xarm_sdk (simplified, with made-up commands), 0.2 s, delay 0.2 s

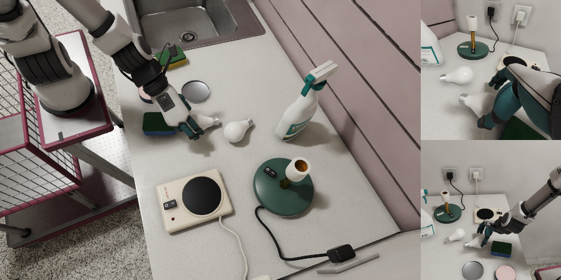R 600 -410 58, 44 3 -90, -5 -100 -6, 74, tips 15 3 125, 24 92 126, 6 92 125, -10 40 66. Camera 471 -779 657, 22 42 -88, 91 -41 3
arm.set_servo_cartesian([600.2, -410.5, 57.7, -176.2, -25.9, -4.4])
arm.set_gripper_position(656)
arm.move_thumb(15.3, 3.2, 124.7)
arm.move_index(23.6, 92.2, 125.6)
arm.move_middle(6.0, 92.5, 124.9)
arm.move_ring(-10.0, 40.1, 65.9)

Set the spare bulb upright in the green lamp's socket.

arm.set_servo_cartesian([606.1, -409.2, 34.5, -175.9, -26.0, -5.5])
arm.set_gripper_position(658)
arm.move_thumb(15.2, 2.2, 124.7)
arm.move_index(23.4, 90.8, 125.6)
arm.move_middle(6.0, 91.8, 125.5)
arm.move_ring(-10.1, 40.2, 66.6)
